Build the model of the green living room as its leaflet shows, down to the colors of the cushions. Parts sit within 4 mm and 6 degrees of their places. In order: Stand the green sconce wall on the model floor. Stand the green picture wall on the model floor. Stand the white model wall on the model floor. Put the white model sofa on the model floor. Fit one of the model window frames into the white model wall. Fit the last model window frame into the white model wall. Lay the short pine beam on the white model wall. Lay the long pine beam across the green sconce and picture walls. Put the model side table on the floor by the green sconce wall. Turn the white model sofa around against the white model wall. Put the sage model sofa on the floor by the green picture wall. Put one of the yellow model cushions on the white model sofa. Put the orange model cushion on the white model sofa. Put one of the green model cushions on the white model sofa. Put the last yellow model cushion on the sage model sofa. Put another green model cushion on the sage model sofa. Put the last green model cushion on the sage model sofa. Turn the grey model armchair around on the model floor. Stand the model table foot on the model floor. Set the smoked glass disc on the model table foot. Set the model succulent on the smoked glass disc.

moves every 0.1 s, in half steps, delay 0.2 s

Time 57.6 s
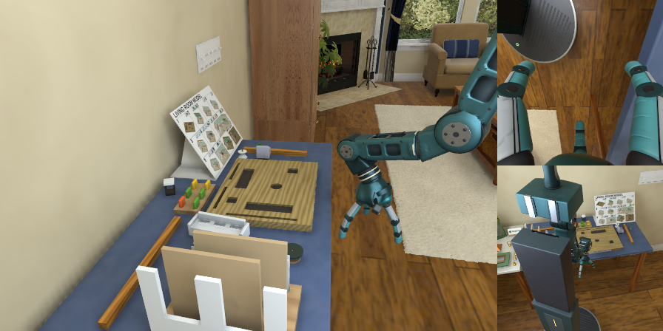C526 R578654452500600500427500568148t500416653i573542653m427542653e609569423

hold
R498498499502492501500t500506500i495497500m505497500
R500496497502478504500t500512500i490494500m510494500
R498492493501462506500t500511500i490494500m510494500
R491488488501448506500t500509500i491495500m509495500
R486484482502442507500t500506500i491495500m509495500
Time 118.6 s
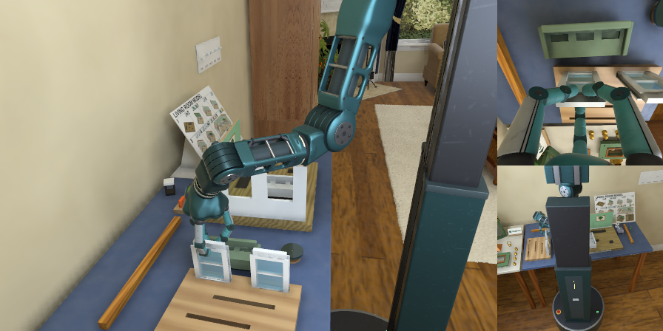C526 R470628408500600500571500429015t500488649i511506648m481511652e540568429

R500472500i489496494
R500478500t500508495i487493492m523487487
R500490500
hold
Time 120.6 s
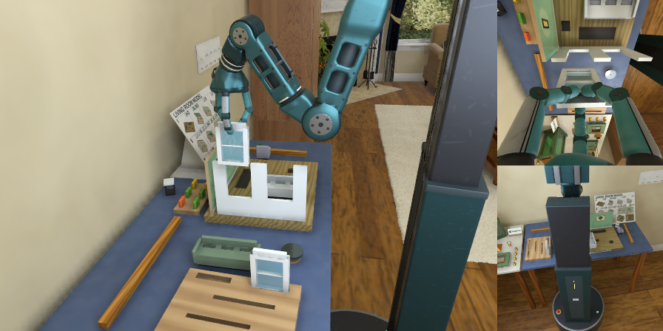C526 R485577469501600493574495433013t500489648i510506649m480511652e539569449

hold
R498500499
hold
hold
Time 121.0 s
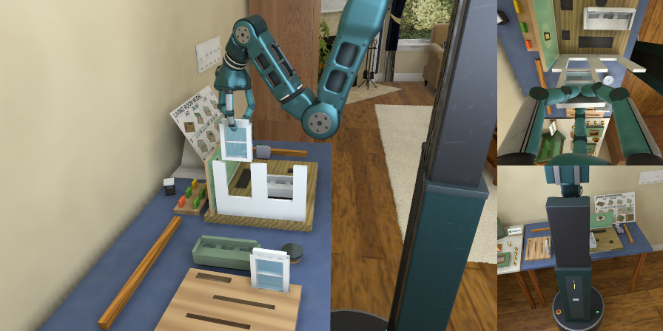C526 R486578472502600494575495434013t500489648i510506649m480511652e540569450

hold
R500506503498500499500
R500514503495500496500
R500516500
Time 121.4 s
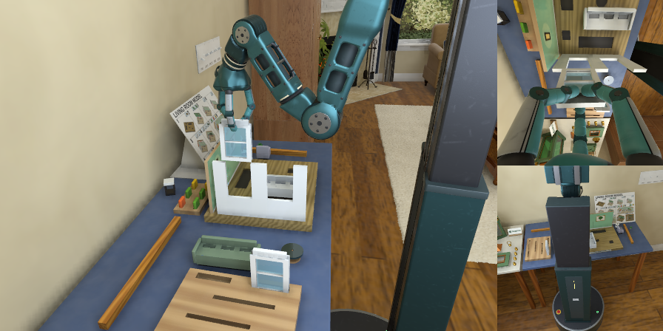C526 R486578473502600494575495434013t500489648i510506649m480511652e540569449

R500512500
R500514500
R500518500
R500522500
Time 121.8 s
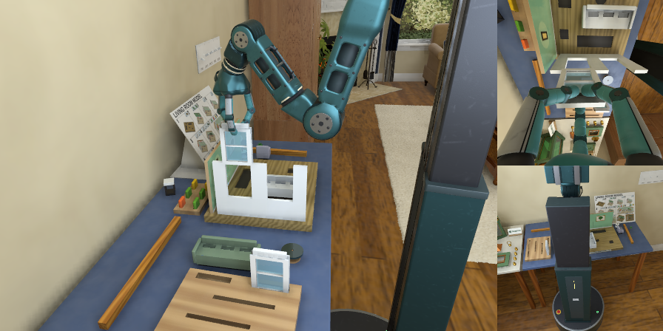C526 R486582473503600492575492434013t500489648i510506649m480511652e542569449

R500520500499500502500
R500512500
R500504500
hold
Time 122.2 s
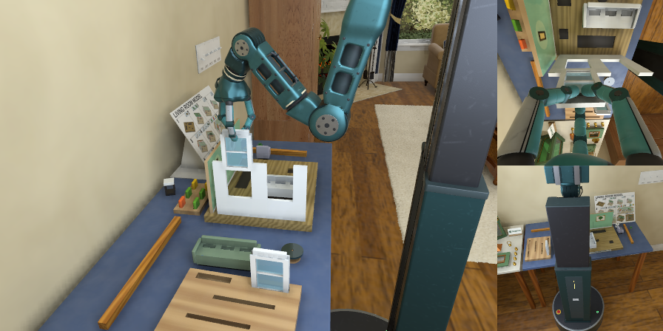C526 R486586473503600491575492434013t500489648i510506649m480511652e545570448

hold
R500512500
R500528500
R500542500
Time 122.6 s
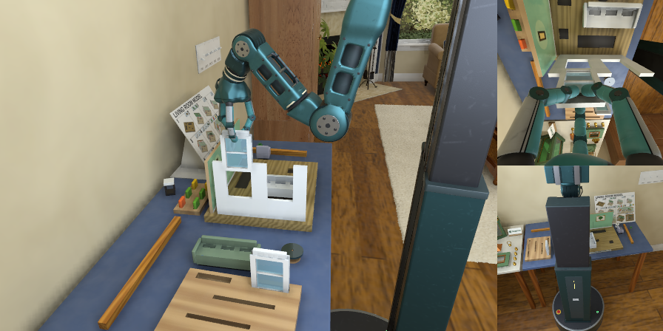C526 R486586473503600492575492434013t500489648i510506649m480511652e545570448

R500552500
R502556501
R502554501
R500552500
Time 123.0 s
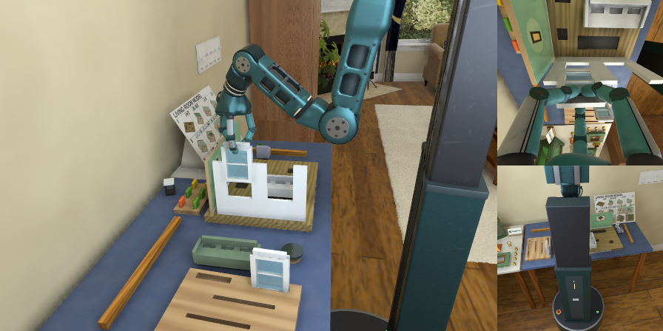C526 R486596473503600491575492434013t500489648i510506649m480511652e550571446

R500546500
R500536500
R500526500
R500516500
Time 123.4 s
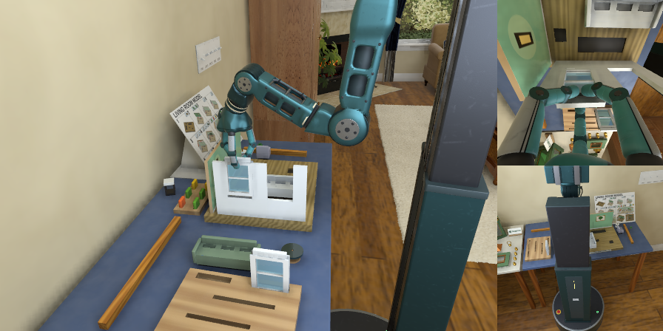C526 R486607473503600491575492434013t500489648i510506649m480511652e555571444

R500510500
hold
hold
Rt500506497i489494493m523487487
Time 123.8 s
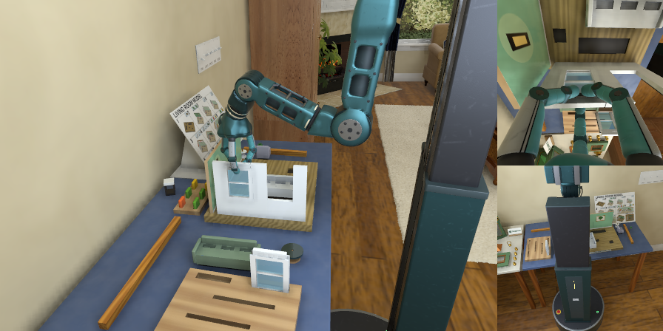C526 R486610473503600492575492434013t500489648i510506648m480511652e556572444

Rt500500499i495497497m516491492
Rt500488503i508505501m503498497
Rt500480505i517510504m493504500
Rt500480504i518511504m492505500
Rt500487502i515509503m491505501
R500500500t500496500i506503501m496502500
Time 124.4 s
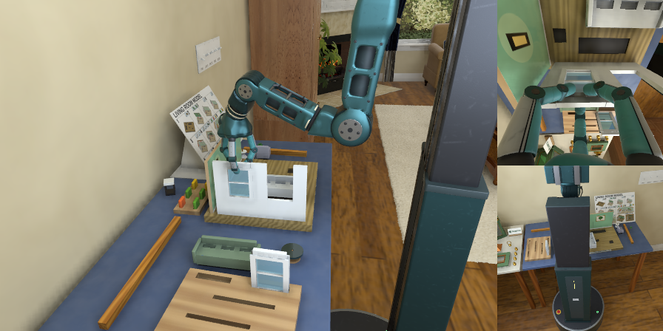C526 R486611473503600491575492434025t500479650i516509650m480512651e557572444

Ri501501500m499501500
Rt500501500
hold
hold
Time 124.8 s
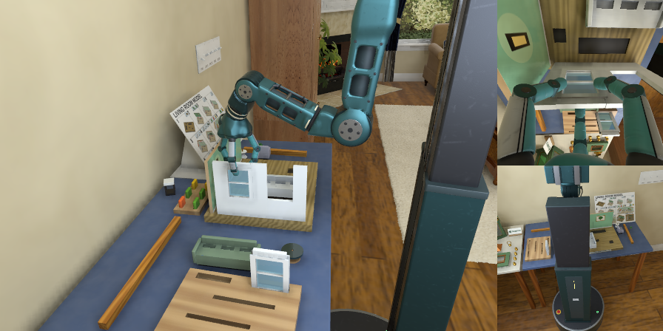C526 R486611473503600492575492434049t500467652i529517652m472516652e557572444

hold
R500496500
R500480500
R500464500
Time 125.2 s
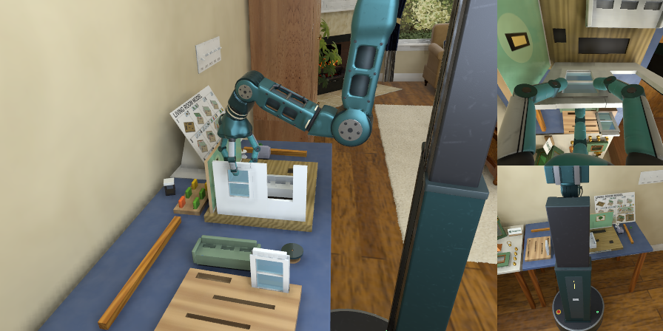C526 R486611473503600492575492434048t500468652i528516652m472516652e557572444

R500456500
R502456497501498498500
R504462485504490501500
R505472471505482504500
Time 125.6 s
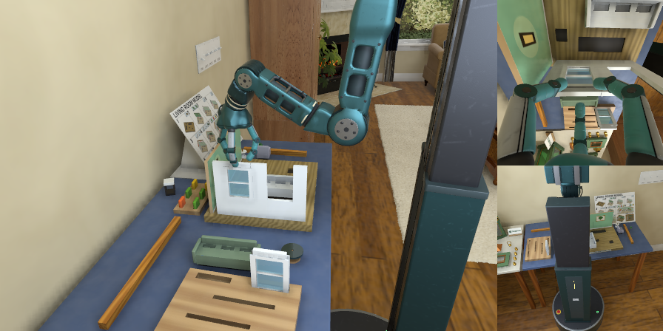C526 R486603473503600492575493434048t500468652i528516652m472516652e555571444

R512486443503474502500
R516496418504470501500
R521510399502466501500
R523522386500462500500
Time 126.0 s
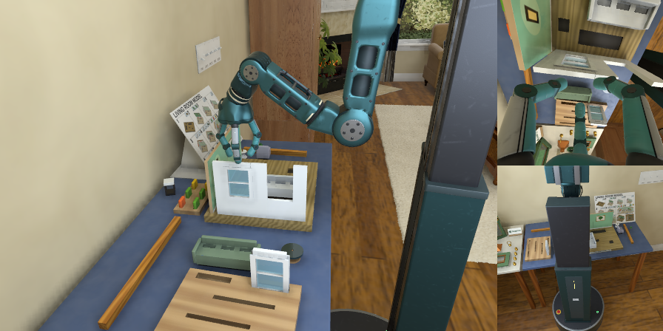C526 R488598463502600496584496446048t500468652i528516652m472516652e557572443

R526530383500462500500
R524532382497464500500
R526534383496464499500
R526536383497462500500
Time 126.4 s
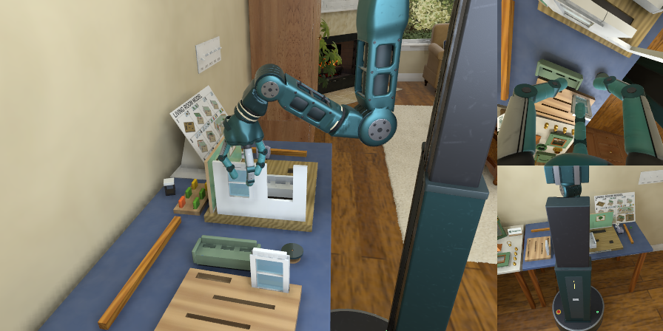C526 R494603435502600498597497475048t500468652i528516652m472516652e569571443

R526538383497462500500
R528538387497462500500
R523534399498464503500
R520530416498468503500
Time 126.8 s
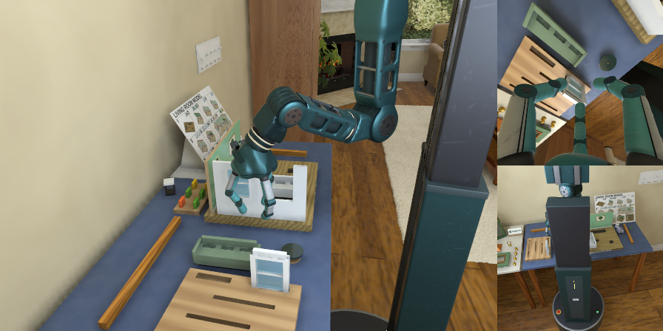C526 R500611410503600499600497504048t500468652i528516652m472516652e569571447

R514528443499474502500
R508522468500480503500
R503512487
hold
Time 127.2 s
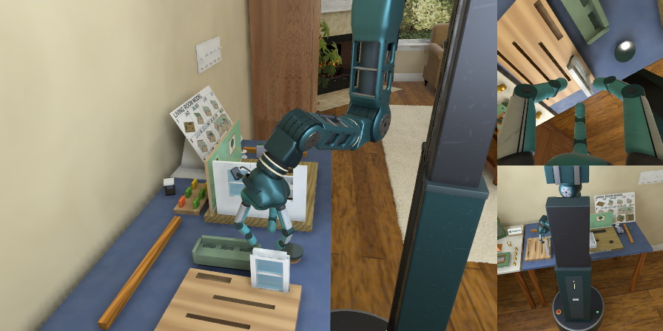C526 R503617397500600500597500524048t500468652i528516652m472516652e566571447

R500502500
R500502500500500500500
hold
R500502500
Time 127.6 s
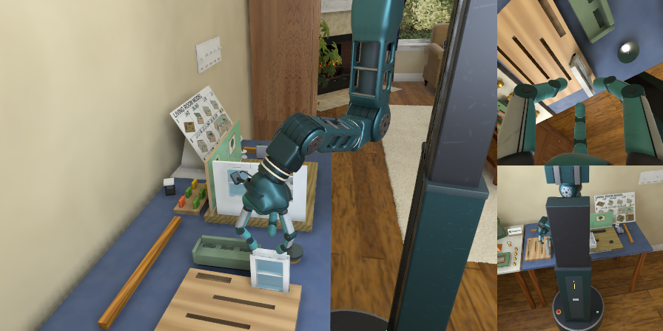C526 R503618396500600500597500525048t500468652i528516652m472516652e566571447

R500512500500498500500
R501524498
R501532498
R500536500
R500532500
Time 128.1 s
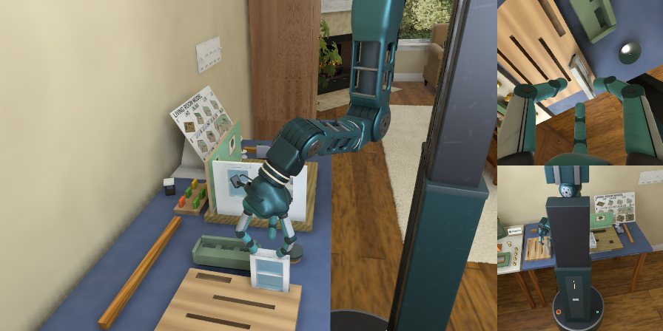C526 R503621396500600500597500526048t500468652i528516652m472516652e567571447

R500526500
R500518500
R500510500
hold
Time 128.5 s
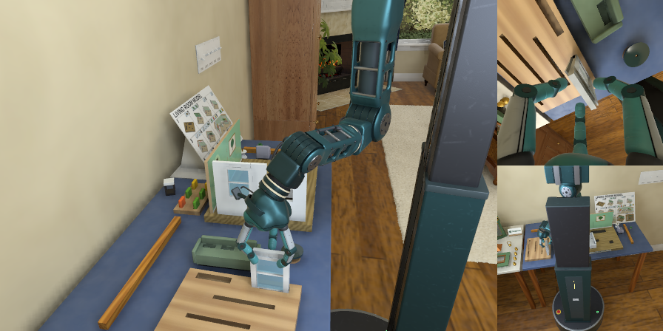C526 R503628396500600500596500526048t500468652i528516652m472516652e567571448

hold
R500500500
hold
Rt500502500i498499500m502499500
Rt500508500i493496500m507496500
Rt500512500i490494500m510494500
Rt500512500i490494500m510494500
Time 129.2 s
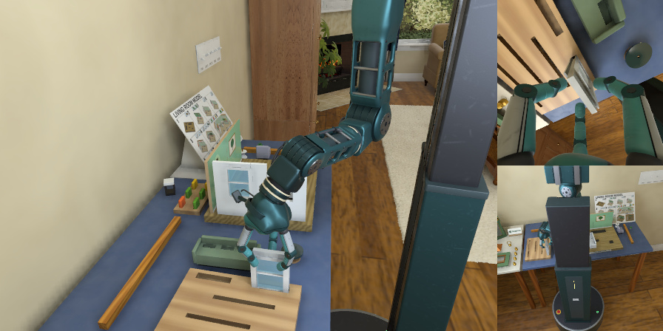C526 R503629396500600500597500526046t500469652i527516652m473516652e567571448

Rt500510500i490494500m509495500
Rt500504499i494497498m506497498
Rt500508495i487493492m511493493
Rt500514492i479488487m518490489
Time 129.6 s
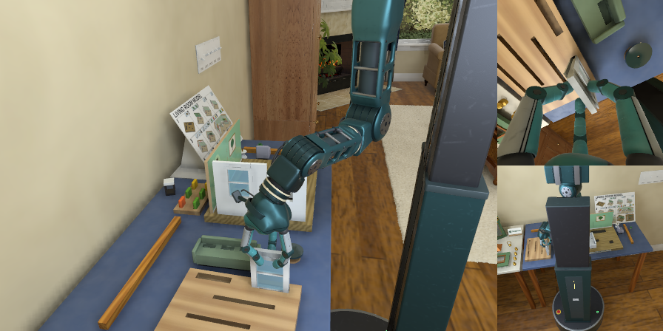C526 R503629396500600500597500526024t500481653i519511653m483510653e567571448

Ri480488488m517490490
R500494500t500511495i477487487
R500486500t500508496i477487487
R500480500m512494493
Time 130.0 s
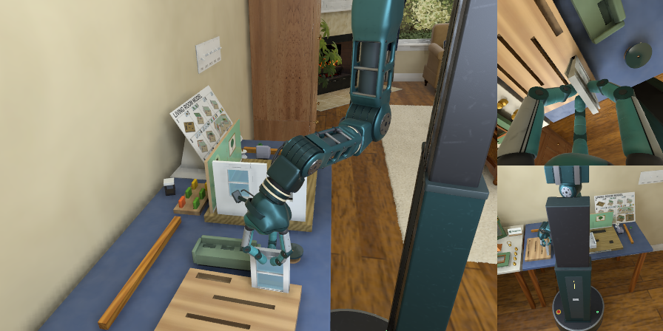C526 R503629396500600500597500526014t500488649i519511652m489506649e567571448

R500476500m512494493
R500472500t500506497m512495493
R500474500t500508496m513493492
R500484500
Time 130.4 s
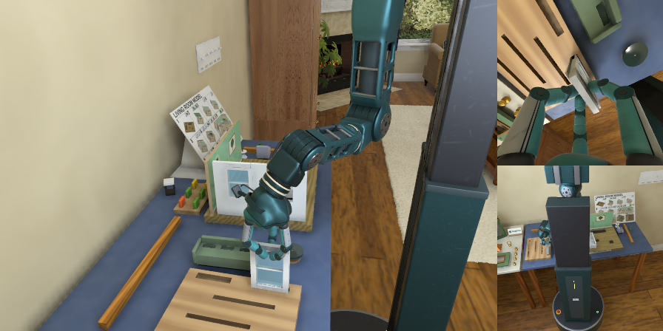C526 R503624396500600500597500526013t500489649i520511652m490506649e567571448

hold
hold
hold
R508480496501494498500
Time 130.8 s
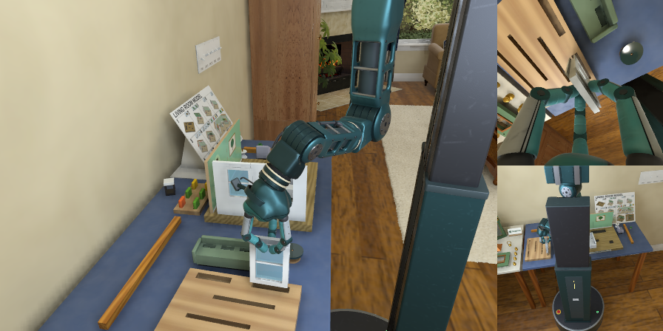C526 R503621396500600500596500526012t500490648i520511653m491505649e567571448

R517456491503488500500
R534436483506482499500
R549422477507476498500
R555416475505474497500
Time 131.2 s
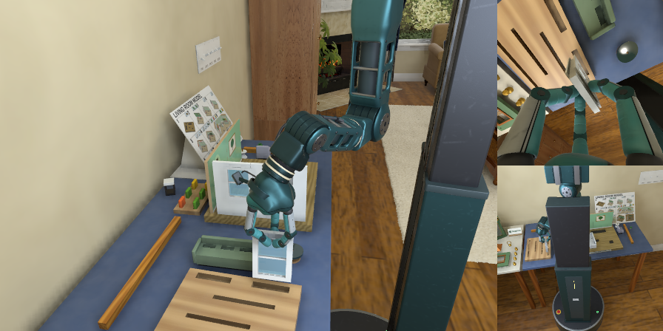C526 R506615395500600502595500532012t500490648i520512653m491505649e566571448

R555418475505476497500
R544436479505480497500
R530456485504486495500
R516478492
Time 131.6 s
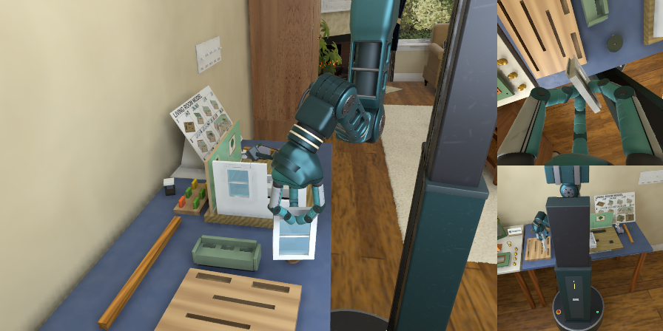C526 R518597390500600506587497549012t500490648i520512653m491505648e563572445

R504494498501498498500
R500498500
hold
R500500500 B499500500
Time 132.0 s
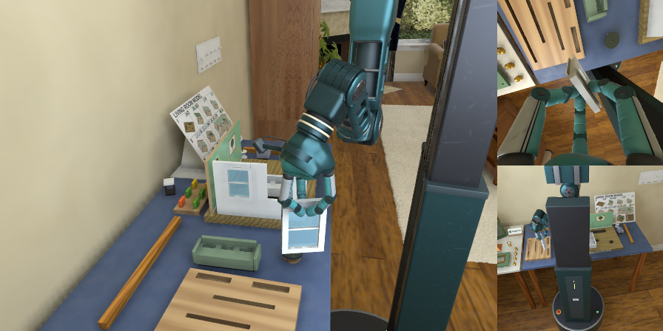C526 R521593388501600507585495553012t500490648i520512653m491505648e561572442

B492500500
B480500500
B466500500
B454500500
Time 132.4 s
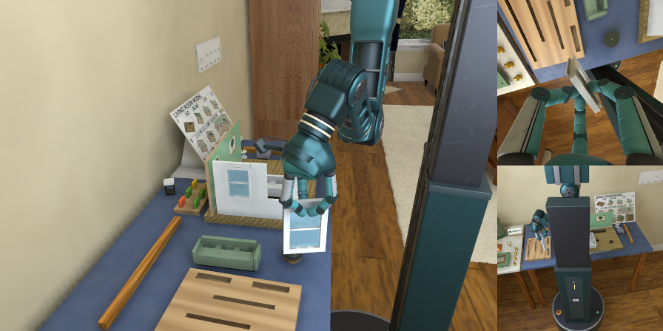C526 R523593387502600507585495553012t500490648i520512653m491505648e565572440

B445500500
B442500501
B442500501
B446500500
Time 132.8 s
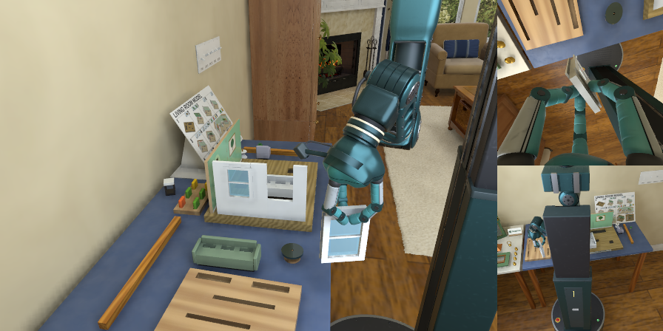C526 R543593379501600507585495553012t500490648i520512653m491505648e580572434

B453500500
B464500500
B478500500
B491500499
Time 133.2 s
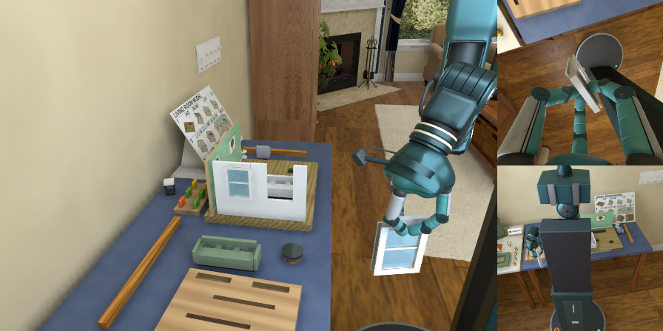C526 R564593370501600507585495553012t500490648i520512653m491505648e601572424

R492502504498500499500 B499500495
B501500487
R496500502 B501500476
R503498500 B500500466
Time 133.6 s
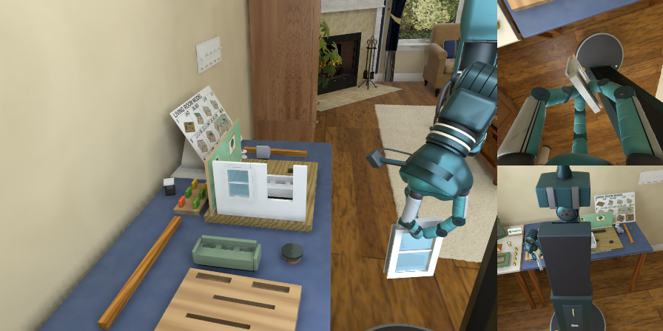C526 R566593369501600507585495552012t500490648i520512653m491505648e607572422

R506498499 B500500458
B500500451
B500500444
R495500503 B500500438
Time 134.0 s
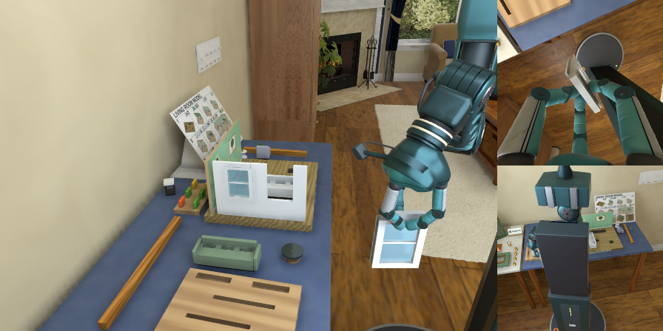C526 R562593376502600507590495542012t500490648i520512653m491505648e608572424

B500500432
B500500427
B500500424
B500500422
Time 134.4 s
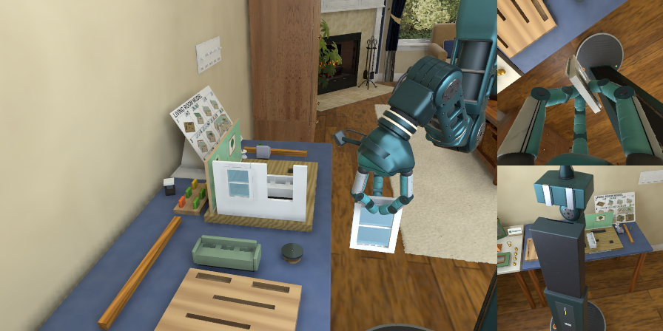C526 R554593392504600506598495521012t500490648i520512653m491505648e611572428

B500500420
B500500420
B500500421
B500500424
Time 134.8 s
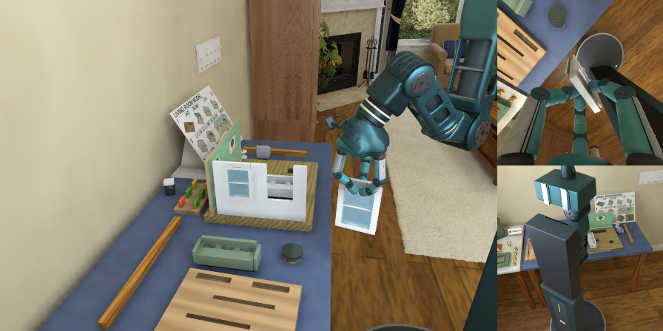C526 R551593410505600505600495497012t500490648i520512653m491505648e614572431

B500500427
B500500430
B500500435
B500500442
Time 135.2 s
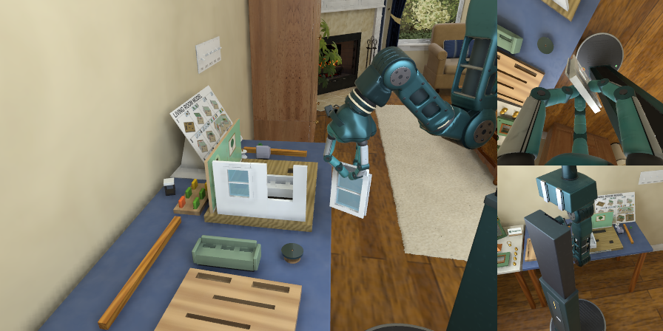C526 R552593427506600504596495474012t500490648i520512653m491505648e619572433

B500500450
B500500457
B500500465
R500500497 B500500474
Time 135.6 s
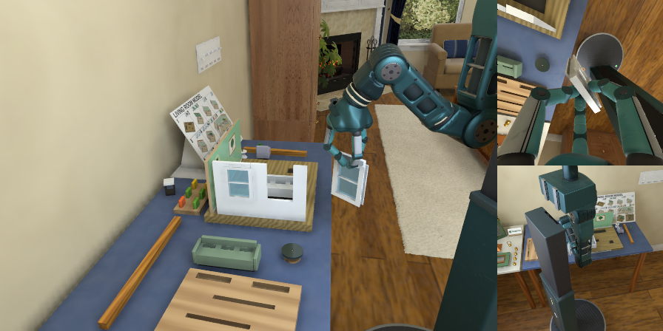C526 R555593438506600503591495459012t500490648i520512653m491505648e622572434

B500500484
B500500493
B504500501
B512500508
